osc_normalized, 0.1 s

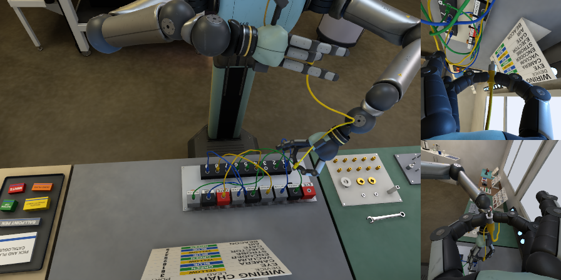R 534 12 714, 5 99 -13, 94 0 35, 6, tips 0 -14 128, 23 77 145, 0 9 130, -23 85 143. L 604 74 321, 16 -60 -79, 95 30 -3, 6, tips 0 14 129, 23 -78 145, 0 -10 131, -23 -77 145. Base. Camera 975 -278 1049, -56 9 -83, 9 99 5

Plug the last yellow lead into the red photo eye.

[0.010, 0.106, 0.009, 0.000, 0.000, 0.000, 1.00, 0.000, 0.000, 0.000, 0.000, 0.000, 0.000, 0.000, 0.000, 0.000, 0.000, 0.000, 0.000, 0.015, 0.147, 0.009, 0.013, 0.001, -0.039, 1.00, 0.000, 0.000, 0.000, 0.000, 0.000, 0.000, 0.000, 0.000, 0.000, 0.000, 0.000, 0.000, 0.000, 0.000, 0.000]
